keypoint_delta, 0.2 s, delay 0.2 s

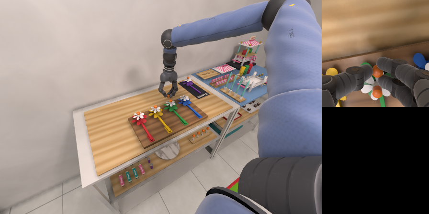R 46 541 744, -1 100 0, 96 1 27, 6, tips 0 -16 177, 15 11 178, -15 15 178. Base. Head -28 41. Camera 659, 0 66 75, 100 0 0

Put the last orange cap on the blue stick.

R603491513509501502497500498t500503499i500499500m500497499 B500500500
